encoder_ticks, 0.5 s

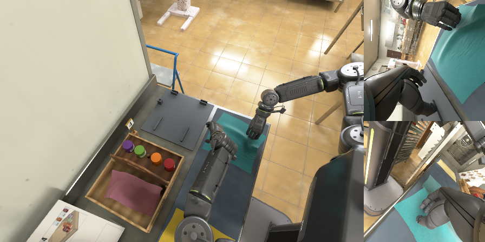R joints 62 88 -90 118 116 -54 -83, 321 -300 18, 0 0 -100, -9 100 0, 14, tips 12 27 104, 18 54 106, 3 52 105, -11 53 103, -23 54 92. L joints 85 11 -96 98 48 -48 9, 503 -142 111, 50 2 -87, -9 100 -3, 50, tips 13 -8 104, 18 -70 105, 3 -71 105, -11 -71 102, -23 -73 92. Torso joints 757. Base. Camera 391 239 857, 29 -44 -85, -86 -51 -3
2759,3052,1023,3395,3369,1428,1102,14,12,27,104,18,54,106,3,52,105,-11,53,103,-23,54,92,3010,2173,953,3163,2597,1504,2148,50,13,-8,104,18,-70,105,3,-71,105,-11,-71,102,-23,-73,92,757,0,0,2048

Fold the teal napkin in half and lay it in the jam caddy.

2757,3054,1025,3373,3383,1418,1077,12,13,26,104,17,50,104,3,52,105,-11,53,103,-23,54,92,3010,2171,953,3161,2598,1504,2147,50,13,-8,104,18,-71,105,3,-70,105,-10,-71,102,-23,-73,92,757,0,0,2048
